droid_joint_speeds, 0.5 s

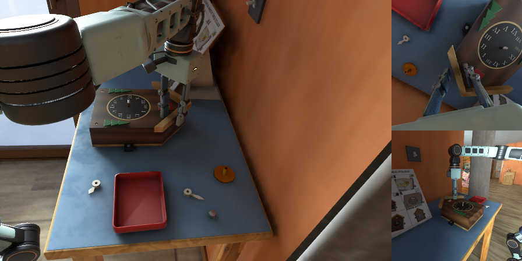R joints 22 80 84 77 -79 87 15, 603 160 92, 0 -1 -100, -64 77 0, 39. Torso joints 358. Camera 426 -377 540, 32 68 -66, 94 -32 13

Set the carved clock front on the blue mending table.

[0.00, 0.00, 0.00, 0.00, 0.00, 0.00, 0.00, 0.99, 0.000]
